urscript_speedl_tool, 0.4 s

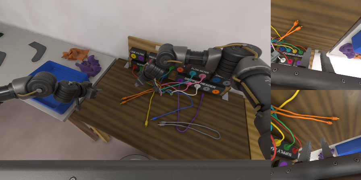R 20 560 455, -34 89 31, -66 0 -75, 28. L -221 549 396, 32 75 58, -88 0 48, 28. Base. Head 0 54. Camera 723, 0 81 58, 100 0 0

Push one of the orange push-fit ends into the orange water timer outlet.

speedl(in_tool([-0.014, 0.045, 0.051, -0.32, 0.03, -0.62]), a=5) # right
rq_move(190) # right
speedl(in_tool([0.000, 0.000, 0.000, 0.00, 0.00, 0.00]), a=5) # left
rq_move(191) # left
set_base([0.000, 0.000, 0.000])
set_head([0.00, 0.00])
